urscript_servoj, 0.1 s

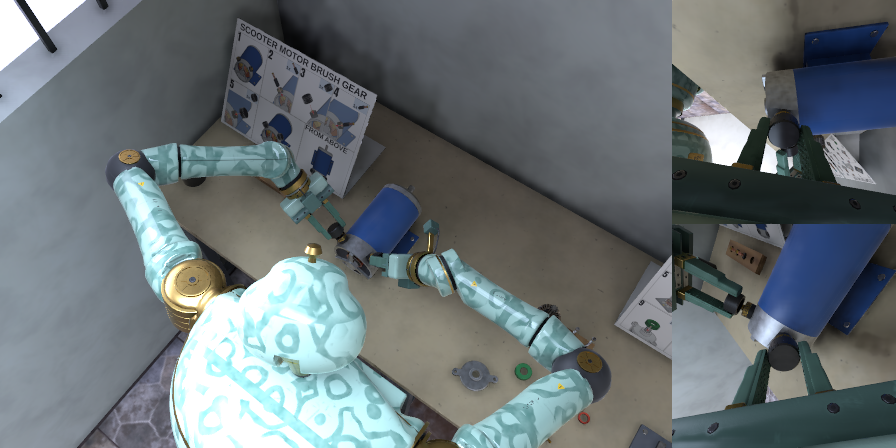R joints 85 24 -98 109 -113 43 -148, 406 87 915, 0 71 -70, 66 -53 -54, 33. L joints 86 74 -99 114 138 -57 104, 407 224 916, 0 -71 -71, 94 -24 24, 33. Torso joints 305. Base. Camera -27 -199 2143, 32 31 -89, 61 -79 -6
servoj([1.4823, 0.4185, -1.7017, 1.8943, -1.9674, 0.7459, -2.5869]) # right
rq_move(178) # right
servoj([1.5023, 1.2861, -1.7269, 1.9824, 2.4087, -0.9862, 1.8098]) # left
rq_move(180) # left
set_torso([0.305])
set_base([0.000, 0.000, 0.0000])

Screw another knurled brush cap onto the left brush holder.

servoj([1.4701, 0.3985, -1.7073, 1.8744, -1.9854, 0.7393, -2.5749]) # right
rq_move(201) # right
servoj([1.4893, 1.2706, -1.7320, 1.9854, 2.3836, -0.9579, 1.8118]) # left
rq_move(202) # left
set_base([0.000, 0.000, -0.0001])
